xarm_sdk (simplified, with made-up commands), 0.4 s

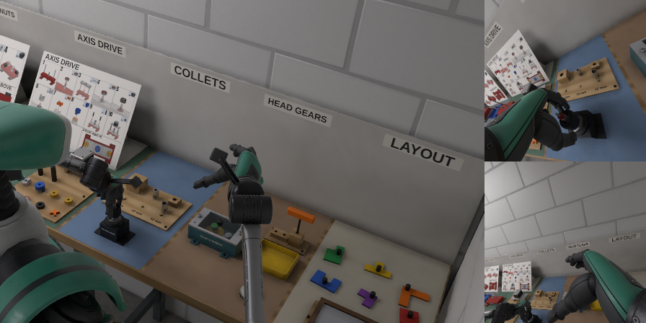R 431 -43 483, -4 85 -52, 94 21 27, 96, tips 15 -12 123, 21 106 124, 4 106 125, -13 107 122, -28 104 102. L 403 361 101, 0 0 -100, -69 -73 -1, 46, tips 14 -16 125, 24 -77 126, 6 -77 126, -10 -40 66, -22 -39 59. Base. Camera -179 -760 1148, 57 60 -57, 77 -63 10
right.set_servo_cartesian([431.5, -42.7, 482.8, 152.6, -53.8, 125.4])
right.set_gripper_position(850)
right.move_thumb(14.9, -12.1, 123.1)
right.move_index(21.1, 105.7, 124.2)
right.move_middle(3.9, 106.3, 125.3)
right.move_ring(-12.5, 106.7, 121.6)
right.move_little(-28.1, 104.4, 102.2)
left.set_servo_cartesian([403.3, 361.5, 100.8, -179.7, 0.0, -43.3])
left.set_gripper_position(404)
left.move_thumb(14.5, -16.5, 124.7)
left.move_index(24.1, -76.9, 125.7)
left.move_middle(6.1, -77.3, 125.6)
left.move_ring(-9.6, -39.9, 65.7)
left.move_little(-21.8, -39.1, 59.3)
base.move(0.0, 0.0, 0.0)

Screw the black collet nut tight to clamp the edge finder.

right.set_servo_cartesian([431.5, -42.8, 482.8, 152.6, -53.9, 125.4])
right.move_thumb(14.9, -12.0, 123.1)
left.set_servo_cartesian([404.5, 362.3, 98.0, -179.6, -0.4, 0.2])
left.move_thumb(14.6, -17.0, 124.7)
left.move_index(24.1, -76.2, 125.7)
left.move_middle(6.1, -77.8, 125.5)
left.move_ring(-9.7, -40.2, 65.0)
left.move_little(-21.6, -39.0, 59.3)
base.move(-0.1, 0.0, 0.0)
